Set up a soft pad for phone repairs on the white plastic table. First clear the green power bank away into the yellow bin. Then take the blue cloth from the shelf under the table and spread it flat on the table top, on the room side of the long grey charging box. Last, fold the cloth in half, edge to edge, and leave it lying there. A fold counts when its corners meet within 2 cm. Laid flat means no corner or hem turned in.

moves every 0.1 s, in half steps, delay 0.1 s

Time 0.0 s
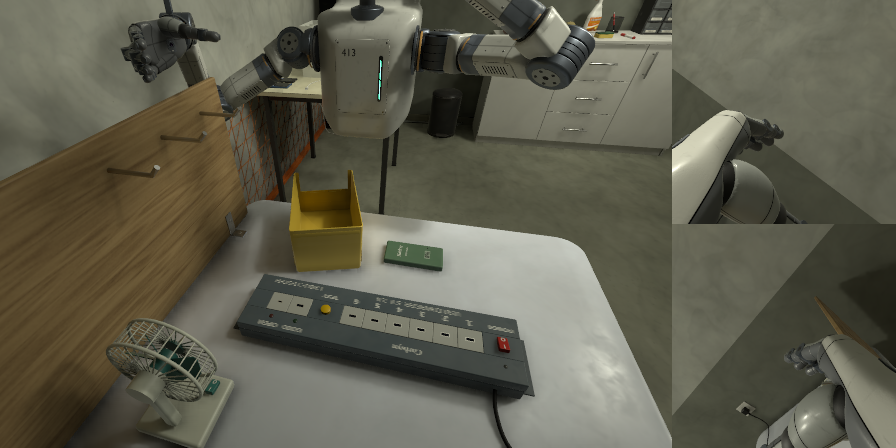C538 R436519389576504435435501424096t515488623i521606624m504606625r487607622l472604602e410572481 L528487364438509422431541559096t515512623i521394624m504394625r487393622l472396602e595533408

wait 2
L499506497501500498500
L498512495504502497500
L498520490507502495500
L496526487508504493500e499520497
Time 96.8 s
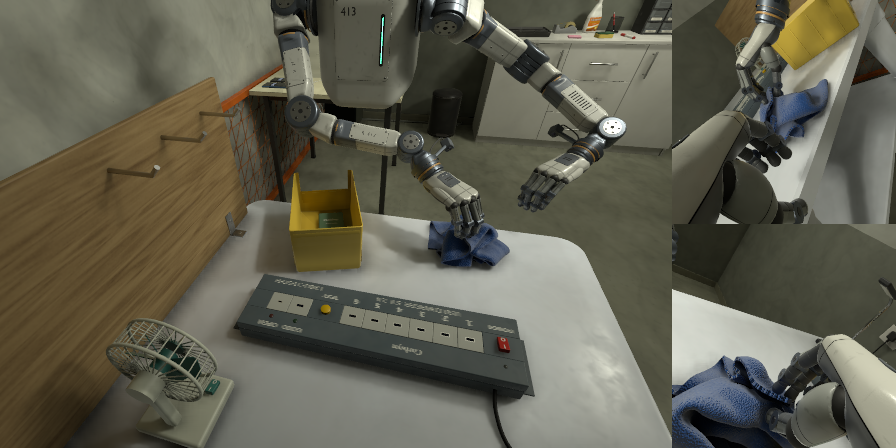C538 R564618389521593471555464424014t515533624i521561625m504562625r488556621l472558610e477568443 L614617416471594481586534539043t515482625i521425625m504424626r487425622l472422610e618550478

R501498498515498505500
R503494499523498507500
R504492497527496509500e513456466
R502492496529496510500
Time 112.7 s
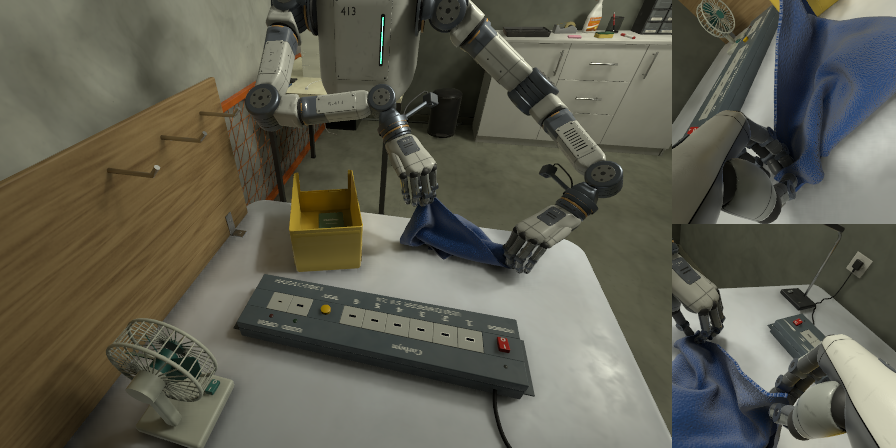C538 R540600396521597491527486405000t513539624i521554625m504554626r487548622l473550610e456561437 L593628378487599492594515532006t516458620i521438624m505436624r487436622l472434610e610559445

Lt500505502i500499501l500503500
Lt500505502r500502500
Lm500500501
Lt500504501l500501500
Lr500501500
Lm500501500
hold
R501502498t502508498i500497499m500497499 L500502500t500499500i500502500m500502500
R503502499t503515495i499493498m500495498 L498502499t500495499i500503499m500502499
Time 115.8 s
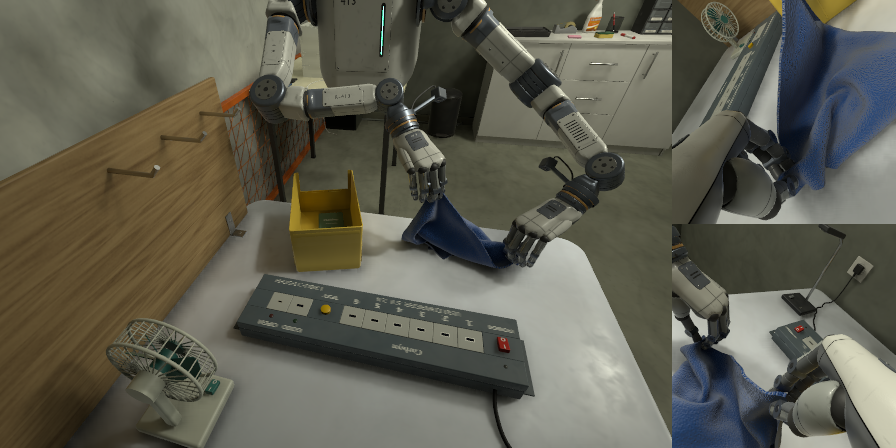C538 R544595395521597491527486405000t515541624i523553626m504553626r487547622l473549610e460554436 L591621377487599492594515532001t516458622i521442625m504443624r487446622l473444610e609552445

R500446500e499452497 L500448500t501487495m500504499e504452502
R500452500e501456498 L500452500l500501500e502454501
R500456500e500458500 L500456500r500501500e500458500
R500458500e500458500 L500456500e500458500
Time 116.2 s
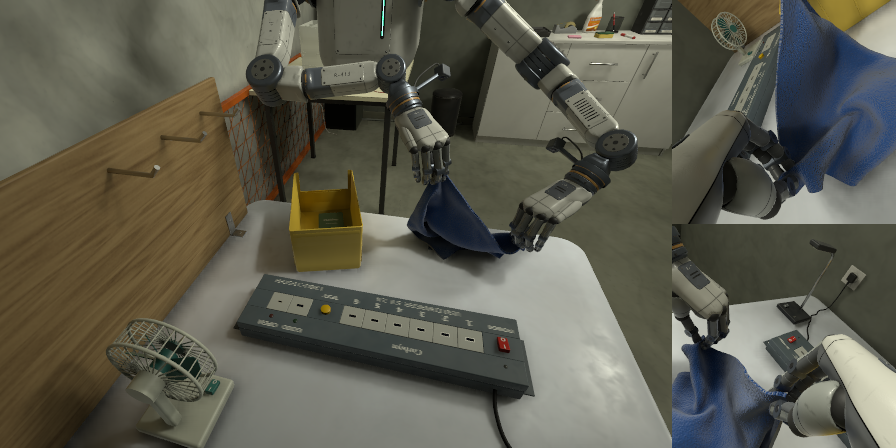C538 R544584395521597491527486405000t515541624i523553626m504553626r487547622l473549610e460544436 L591610377487599492594515532000t516458622i521441625m504443625r487446622l473444610e610542446

R500458500e500458500 L500458500i500510496e500458500
R500460500e500458500 L500460500e499460497
R500458500e500458500 L500460500m500504498e499458497
R500458500e500456500 L500458500e500458500
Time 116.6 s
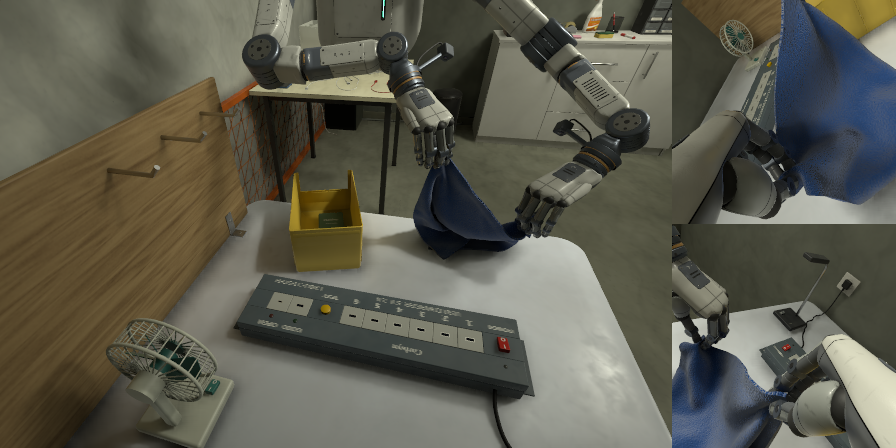C538 R544576395521597491527486405000t515541624i523553626m504553626r487547622l473549610e460537436 L591602377487599492594515532000t517458622i521441625m504443625r487447622l473444610e610535446

R500456500e500456500 L500456500t501486495e500456500
R500458500e500458500 L500458500e500456500
R500458500e500458500 L500456500e500458500
R500460500e500458500 L500458500i499511496l500501500e500458500
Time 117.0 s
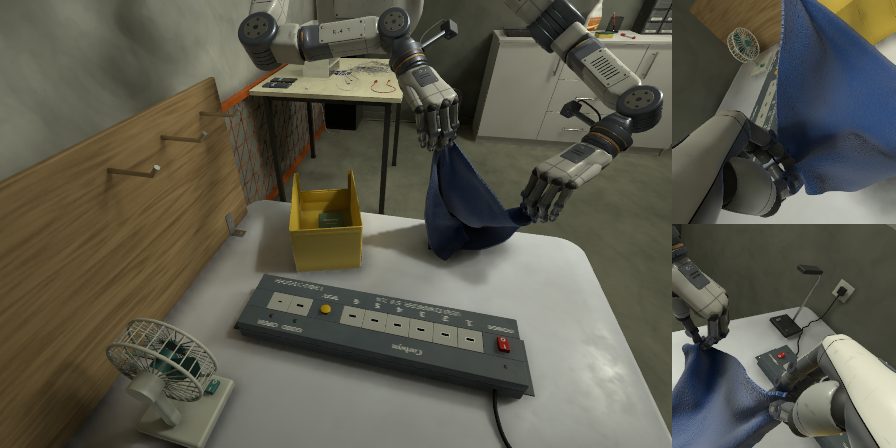C538 R544565395521597491527486405000t515541624i523553626m504553626r487547622l473549610e460525436 L591591377487599492594515532000t517457623i521441625m504443625r487447622l473444610e610523446

R500458500e500458500 L500458500e500458500
R500460500e500458500 L500460500r500501500e499460497
R500458500e500458500 L500460500i499512496e498460499
R500456500e500458500 L500458500e500456500
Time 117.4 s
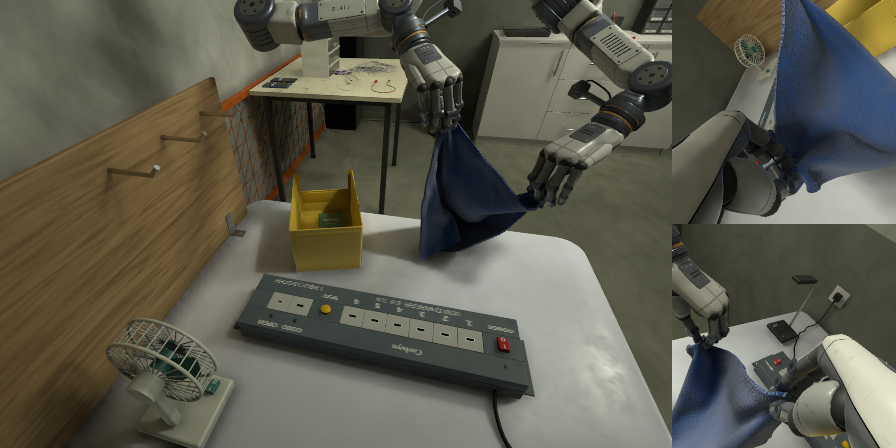C538 R544558395521597491527486405000t515541624i523553626m504553626r487547622l473549610e460518436 L591584377487599492594515532000t517457623i521440625m504443625r487447622l473445610e610517446

R500458500e500458500 L500458500e500458500
R500464500e502460501 L500462500e496460498
R500472500e501464503 L500472500m500505498e494466495
R500484500e501476503 L500484500e496478496
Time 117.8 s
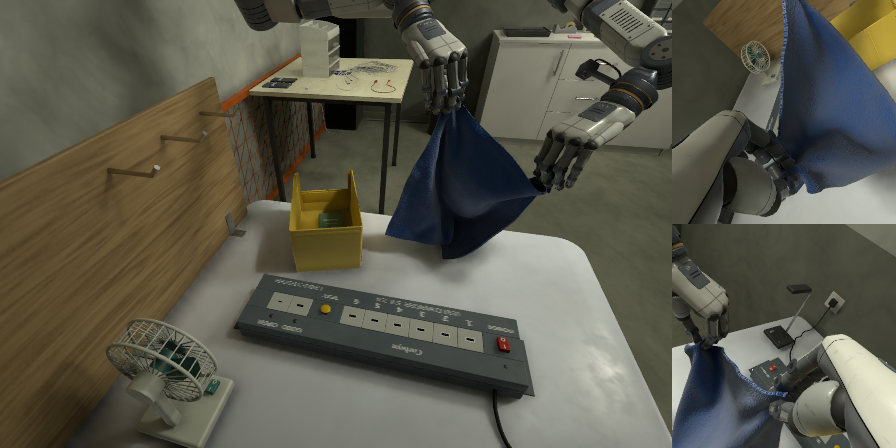C538 R544549395521597491527486405000t515541624i523553626m504553626r487547622l473549610e460509436 L591575377487599492594515532000t516457623i521441625m504443625r487448622l473445610e610508445

R498494499 L500494500
hold
hold
hold
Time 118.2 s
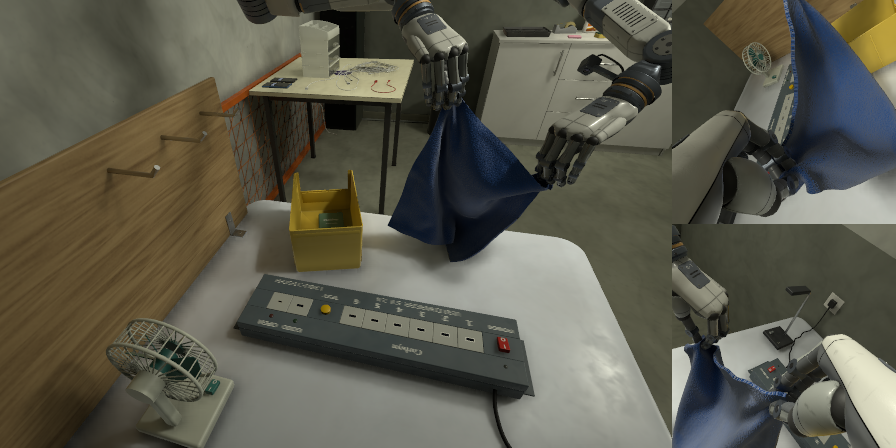C538 R544548395521597491527486405000t515541624i523553626m504553626r487547622l473549610e460506436 L591574377487599492594515532000t516457623i521441625m504443625r487448622l473445610e609505445

hold
hold
hold
hold
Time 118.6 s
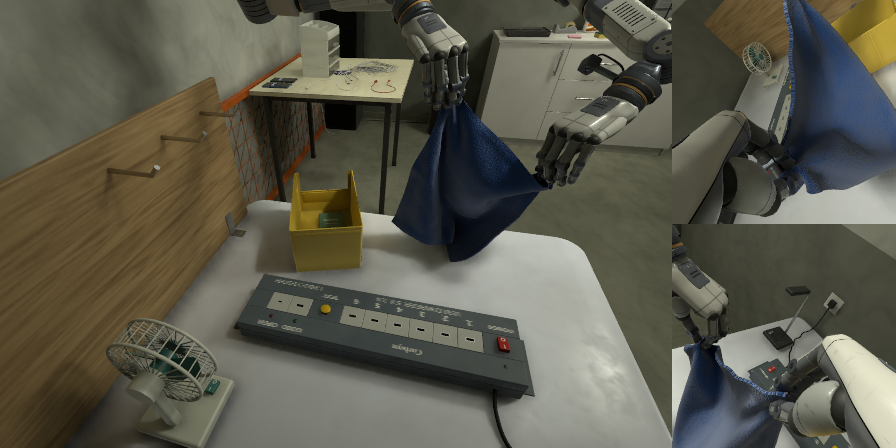C538 R544548395521597491527486405000t515541624i523553626m504553626r487547622l473549610e460506436 L591574377487599492594515532000t516457623i521441625m504443625r487448622l473445610e609505445

hold
hold
hold
hold
hold
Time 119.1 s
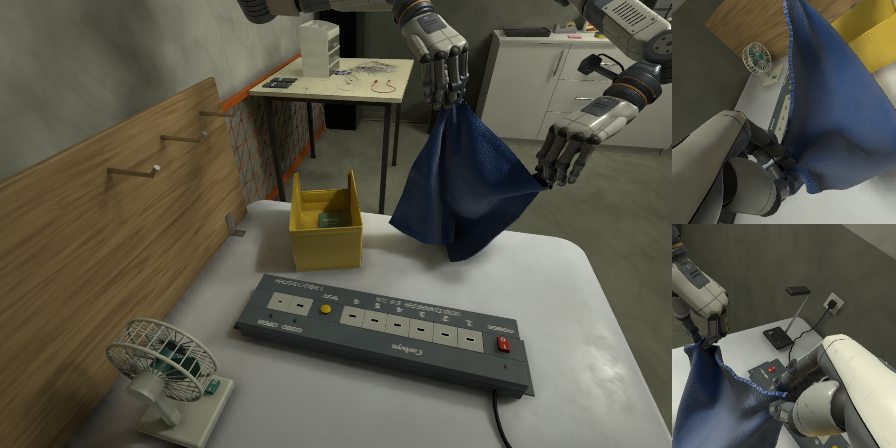C538 R544548395521597491527486405000t515541624i523553626m504553626r487547622l473549610e460506436 L591574377487599492594515532000t516457623i521441625m504443625r487448622l473445610e609505445

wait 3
Lt501486494
hold
R500500504502498501500 L504486504
R495500513507494499500 L516454517501504498500
R494500521512488499500 L526426529501508498500
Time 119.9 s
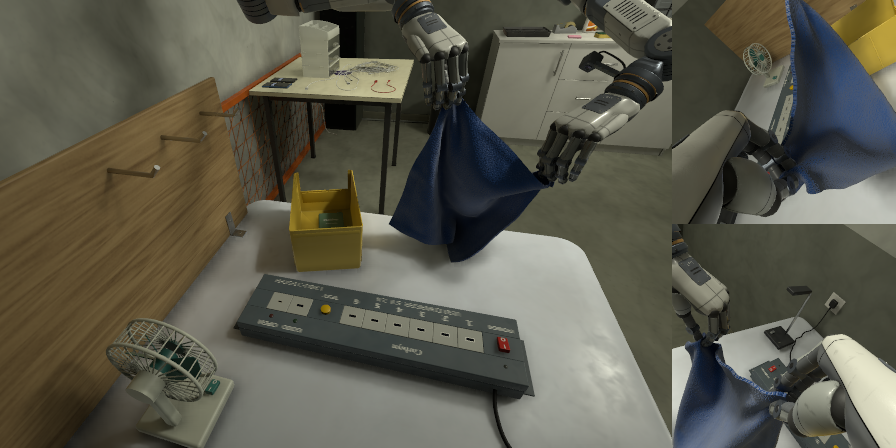C538 R544548396521598494528488405000t515541624i523553626m504553626r487547622l473549610e459506436 L592570379487599492594515531000t516457623i521441625m504443625r487448622l473445610e612502447

R492500525512486499500 L528414532503508499500
R495500531512486499500 L527420536503508499500
R498502539513486497500 L528430546503508499500
R503502547513486497500 L527444554503510499500
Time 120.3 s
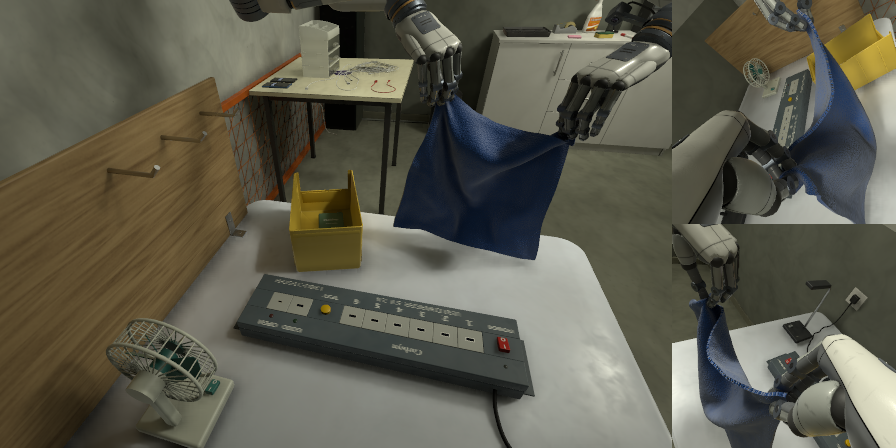C538 R543548402522598504537495407000t515541624i523553626m504553626r487547622l473549610e456505436 L598554386488599493596513526000t516457623i521441625m504443625r487448622l473445610e619493453

R505502552513486500500 L524462559504510497500
R508502555513486500500 L522478563504508497500
R510502559513488497500 L521490564503506499500e502496553
R512502560513488497500 L520494566503508499500
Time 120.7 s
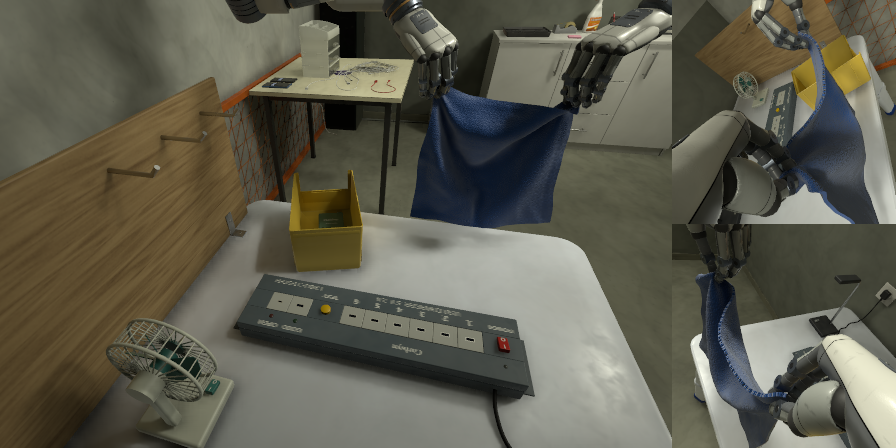C538 R544548414522596516546504411000t515541624i523553626m504552626r487547622l473549610e454506437 L603547399489599496597511520000t517457623i521441625m504444625r487448622l473445610e622488464

R512502560512488499500 L519494568504508497500e492512552
R513500563512486499500e506502501 L519496568504508497500e485522553
R513500563512486499500e506502501 L519496568504508497500e480524548
R510500550510490498500 L515496555503506499500e481522537
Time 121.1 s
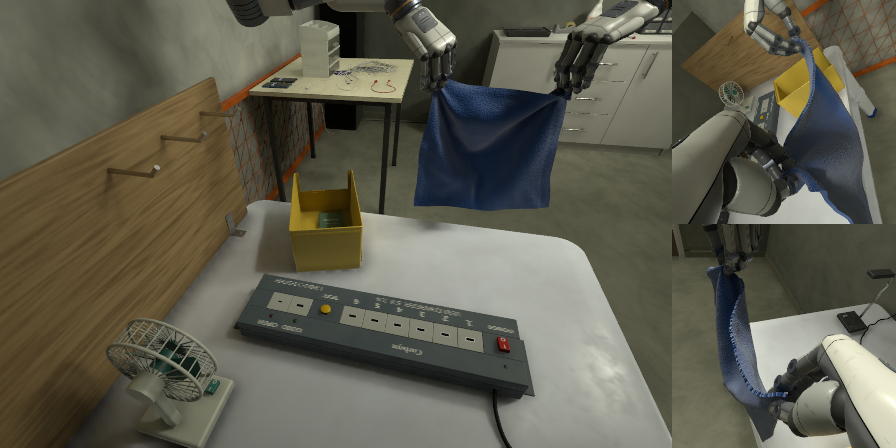C538 R547548429521594527555511417000t515541624i523553626m504552626r487547622l473549610e455508439 L608545415491600498599509514000t517457623i521441625m504444625r487448622l473445610e619492478

R505502530 L507498530
R501500507
R501500498502500501500
hold
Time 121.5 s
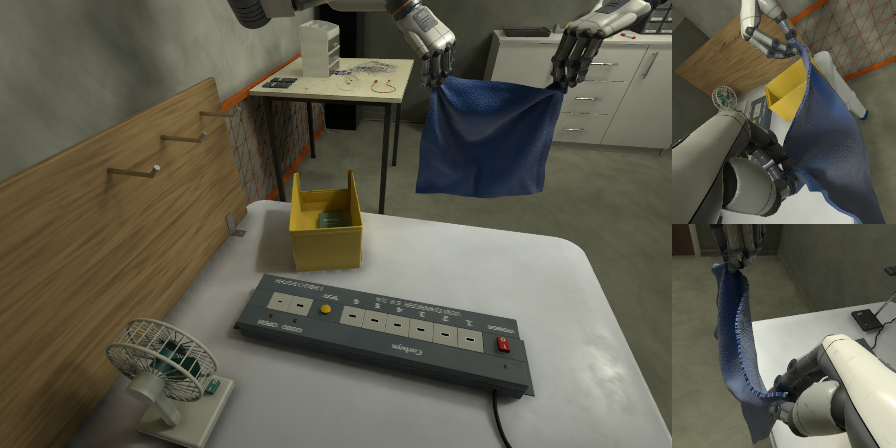C538 R548549433521593530557513419000t515541624i523553626m504552626r487547622l473549610e455509439 L609545419491600499599509513000t517457623i521441625m504444625r487448622l473445610e618493481

L500500500
hold
hold
hold
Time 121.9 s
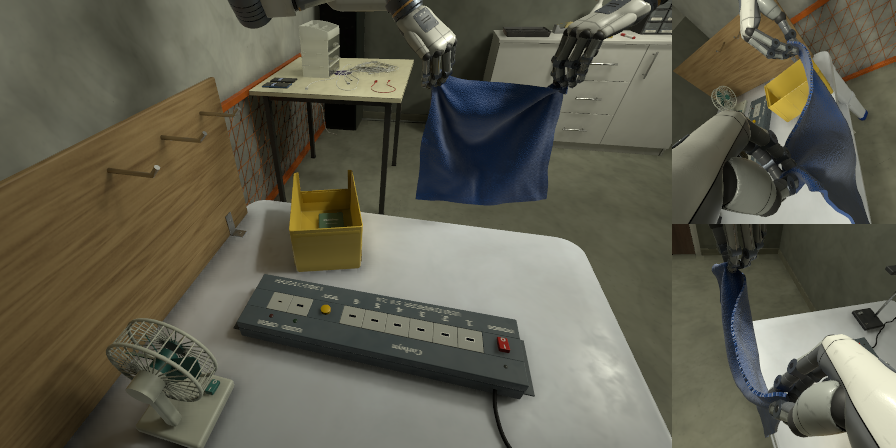C538 R548549433521593530557514419000t515541624i523553626m504552626r487547622l473549610e456508439 L609545419491600499599509513000t517457623i521441625m504444625r487448622l473445610e618493481

hold
hold
hold
hold
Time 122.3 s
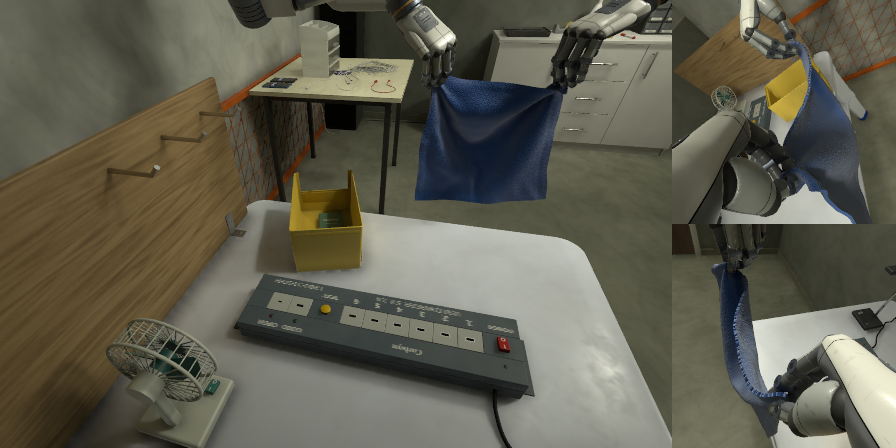C538 R548549433521593530557514419000t515541624i523553626m504552626r487547622l473549610e456508439 L609545419491600499599509513000t517457623i521441625m504444625r487448622l473445610e618493481

hold
hold
hold
hold
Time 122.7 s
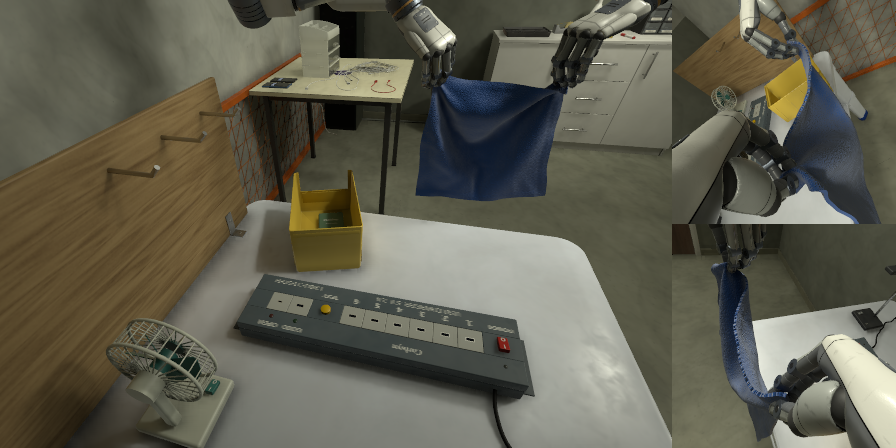C538 R548549433521593530557514419000t515541624i523553626m504552626r487547622l473549610e456508439 L609545419491600499599509513000t517457623i521441625m504444625r487448622l473445610e618493481

hold
hold
hold
hold
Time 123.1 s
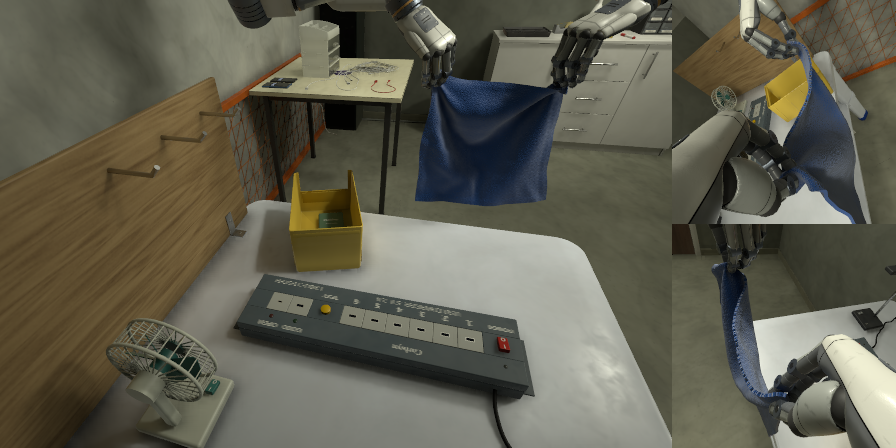C538 R548549433521593530557514419000t515541624i523553626m504552626r487547622l473549610e456508439 L609545419491600499599509513000t517457623i521441625m504444625r487448622l473445610e618493481

hold
hold
hold
hold
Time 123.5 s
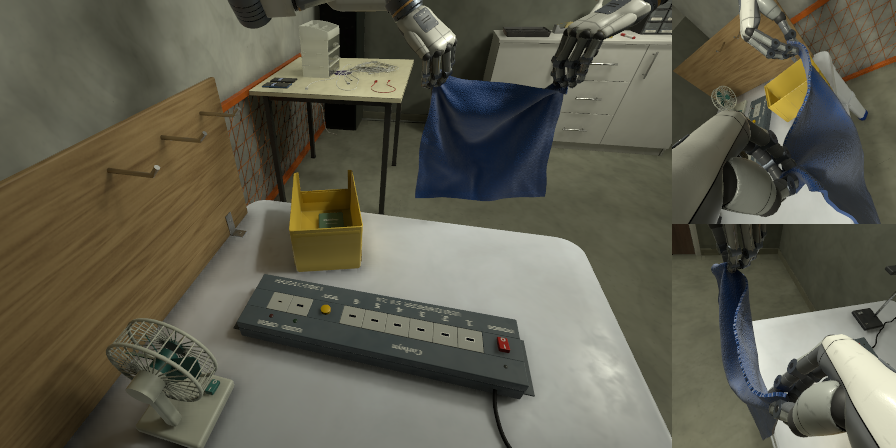C538 R548549433521593530557514419000t515541624i523553626m504552626r487547622l473549610e456508439 L609545419491600499599509513000t517457623i521441625m504444625r487448622l473445610e618493481

hold
hold
hold
hold
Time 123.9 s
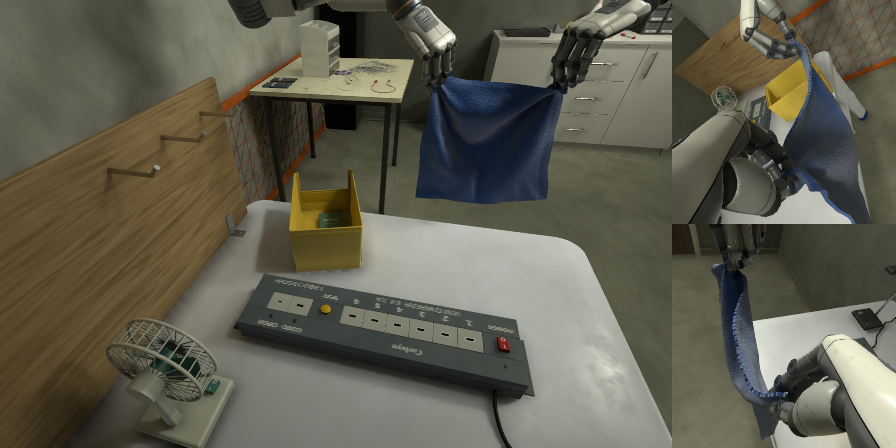C538 R548549433521593530557514419000t515541624i523553626m504552626r487547622l473549610e456508439 L609545419491600499599509513000t517457623i521441625m504444625r487448622l473445610e618493481

hold
hold
hold
hold
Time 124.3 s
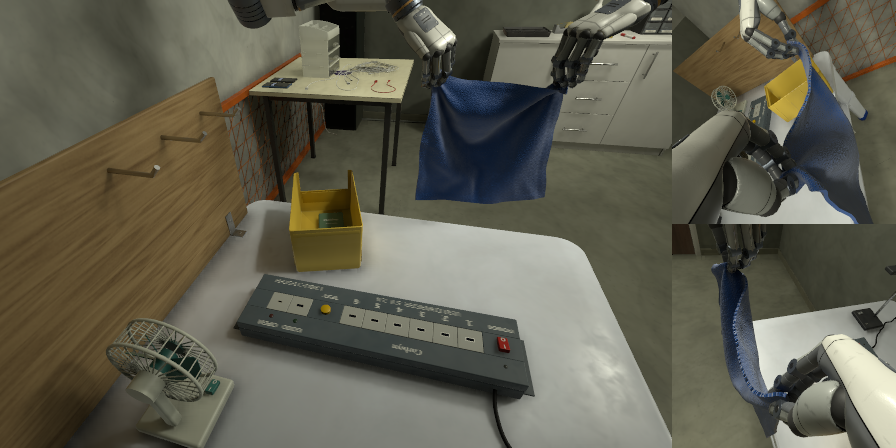C538 R548549433521593530557514419000t515541624i523553626m504552626r487547622l473549610e456508439 L609545419491600499599509513000t517457623i521441625m504444625r487448622l473445610e618493481

hold
hold
hold
hold
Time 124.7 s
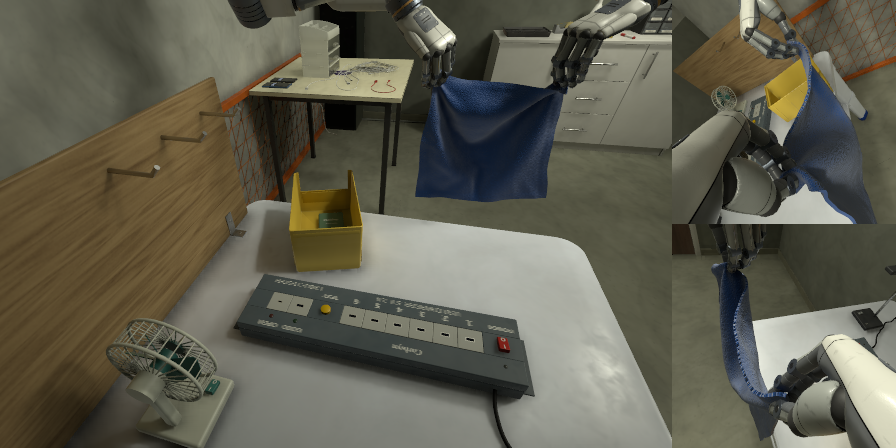C538 R548549433521593530557514419000t515541624i523553626m504552626r487547622l473549610e456508439 L609545419491600499599509513000t517457623i521441625m504444625r487448622l473445610e618493481

hold
hold
hold
hold
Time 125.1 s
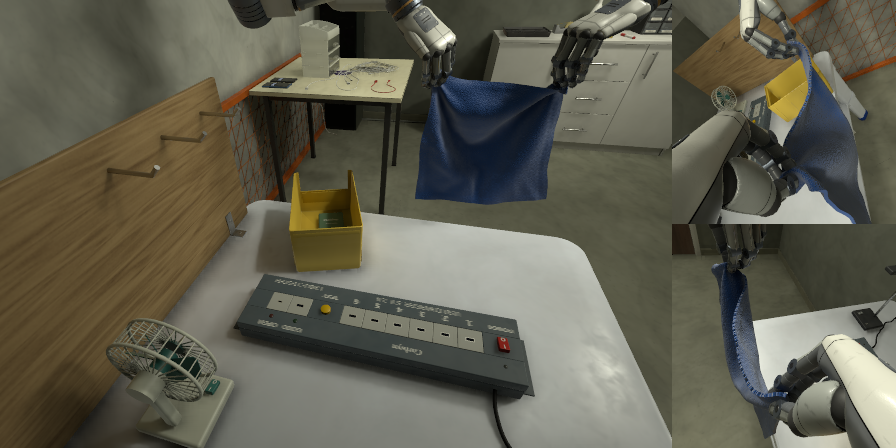C538 R548549433521593530557514419000t515541624i523553626m504552626r487547622l473549610e456508439 L609545419491600499599509513000t517457623i521441625m504444625r487448622l473445610e618493481

hold
hold
hold
hold
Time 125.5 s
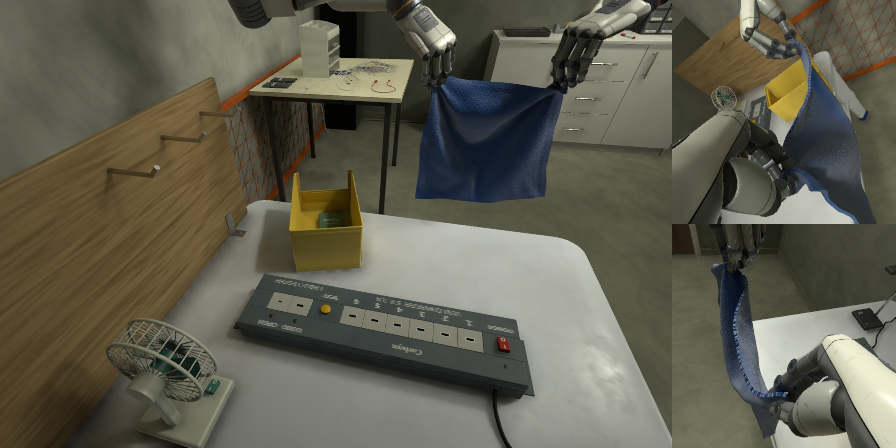C538 R548549433521593530557514419000t515541624i523553626m504552626r487547622l473549610e456508439 L609545419491600499599509513000t517457623i521441625m504444625r487448622l473445610e618493481

hold
hold
hold
hold
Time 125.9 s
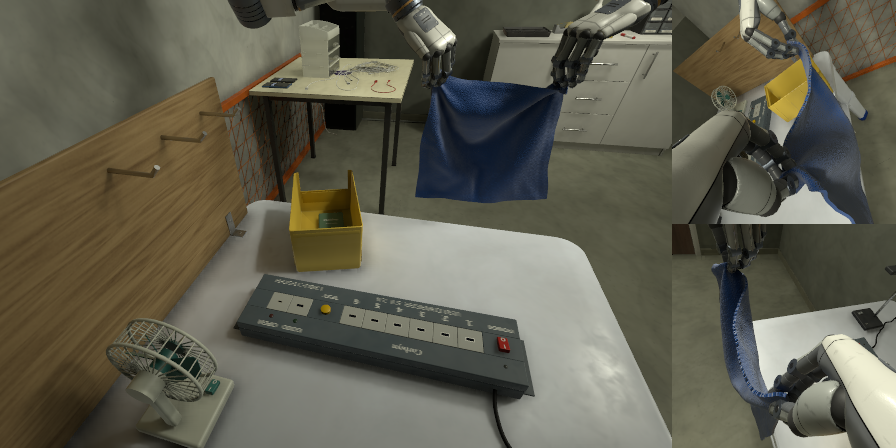C538 R548549433521593530557514419000t515541624i523553626m504552626r487547622l473549610e456508439 L609545419491600499599509513000t517457623i521441625m504444625r487448622l473445610e618493481

hold
hold
hold
hold
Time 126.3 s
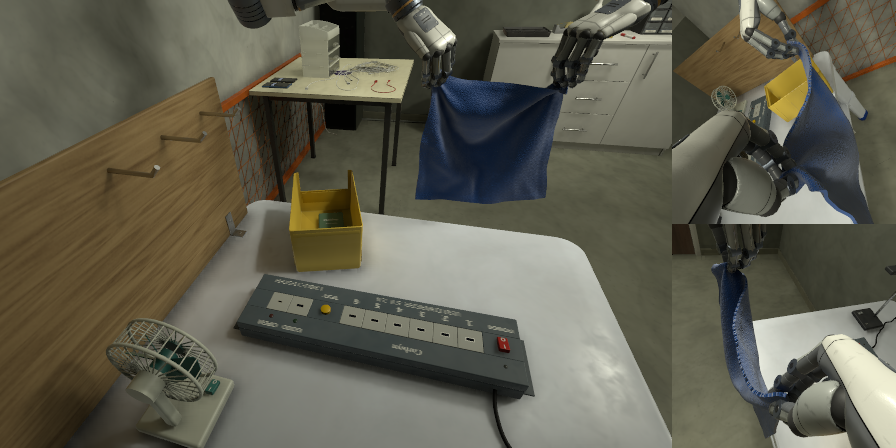C538 R548549433521593530557514419000t515541624i523553626m504552626r487547622l473549610e456508439 L609545419491600499599509513000t517457623i521441625m504444625r487448622l473445610e618493481

hold
hold
R499502502 L500504500
R499510502e498510499 L500512500e500512500
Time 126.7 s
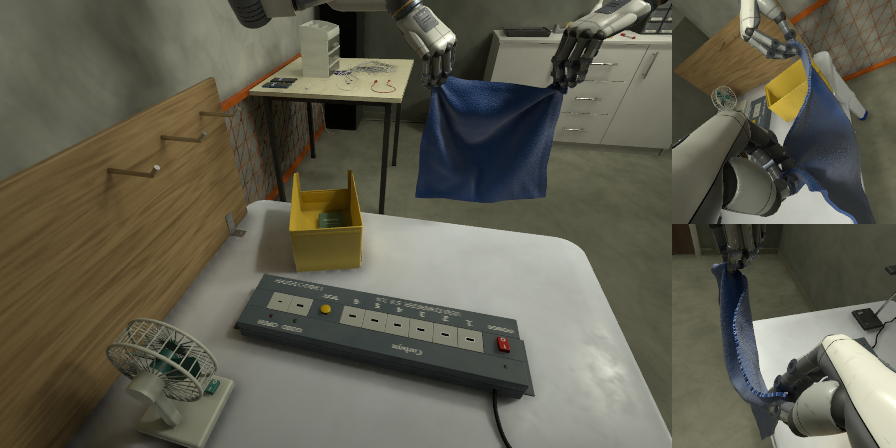C538 R548549433521593530557514419000t515541624i523553626m504552626r487547622l473549610e456508439 L609545419491600499599509513000t517457623i521441625m504444625r487448622l473445610e618493481

R500522500e498522499 L500522500e500524500
R500532500e500534500 L500530500e500534500
R500540500e500540500 L500540500e501540498
R500550500e499546502 L500550500e501544498
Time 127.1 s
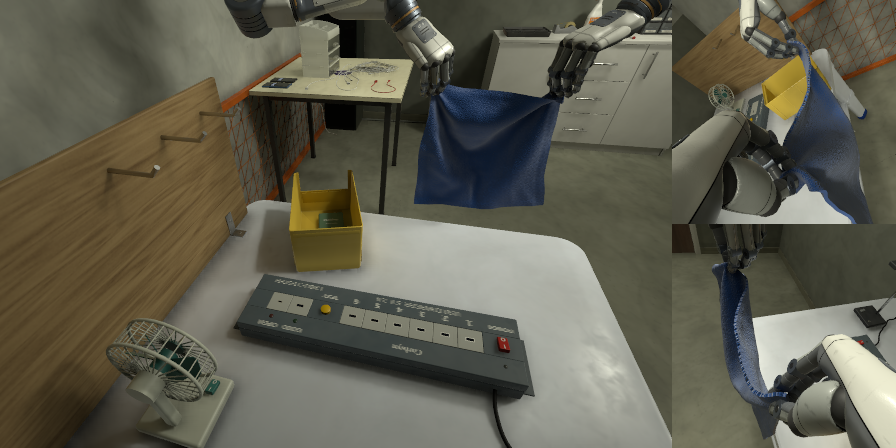C538 R548554433521593530557514419000t515541624i523553626m504552626r487547622l473549610e455513439 L609551419491600499599509513000t517457623i521441625m504444625r487448622l473445610e618498481

R500554500e498546504 L500554500e499546497
R500548500e498544504 L501548498e499544497
R500542500e499542502 L502542501e500542500
R500540500e500540500 L500540500e500540500
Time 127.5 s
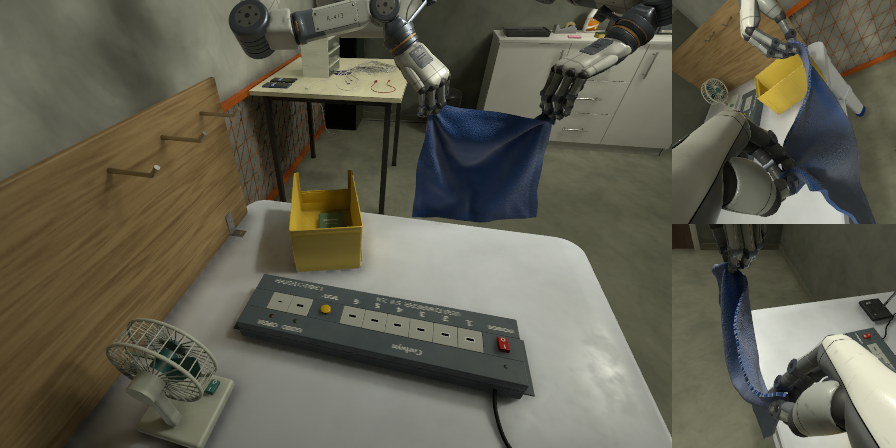C538 R548566433521593530557514419000t515541624i523553626m504552626r487547622l473549610e455525440 L609563419491600499599509513000t517457623i521441625m504444625r487448622l473445610e618510480

R500540500e500540500 L500538500e500540500
R500536500e501538498 L500534500e500538500
R500538500e500540500 L500538500e500540500
R500538500e500538500 L500540500e500538500
